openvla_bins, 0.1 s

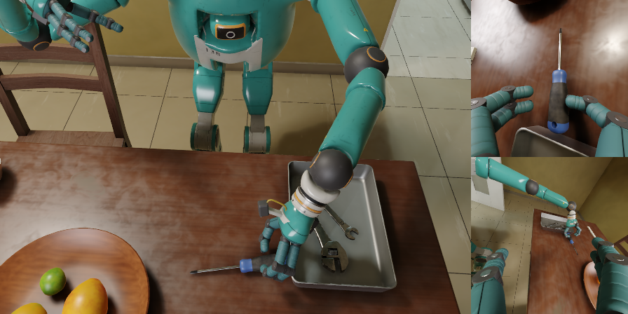R -269 -248 768, 85 51 15, -13 47 -87, 126, tips 0 -75 146, 12 74 147, -12 74 147. L 58 208 758, -46 79 39, -9 -49 87, 44, tips 0 31 129, 12 -30 131, -12 -30 130. Camera 754, 0 -64 -77

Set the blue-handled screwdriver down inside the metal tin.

128 128 128 128 128 128 255 128 128 128 128 128 128 128 128 128 128 129 130 128 128 128 89 128 128 128 128 128 128 128 128 128
